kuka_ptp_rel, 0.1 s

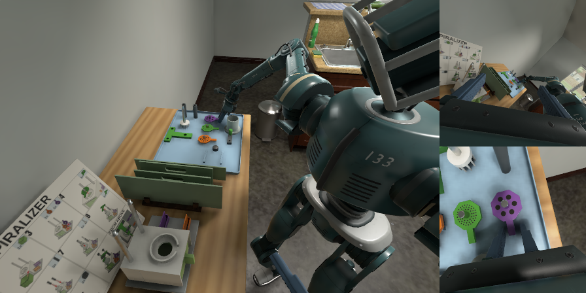R joints 75 131 -121 91 -63 26 -25, 66 -700 20, 33 -22 -92, -56 -83 -1, 31. L joints 57 32 -14 88 -58 86 -18, 483 134 423, -7 -99 -10, -91 2 42, 110. Torso joints 452. Base. Camera 537 190 715, -35 -66 -66, -89 46 1

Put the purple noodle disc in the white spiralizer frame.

R: PTP_REL {A1 0.18, A2 -0.09, A3 -0.08, A4 -0.24, A5 0.10, A6 0.12, A7 -0.16}
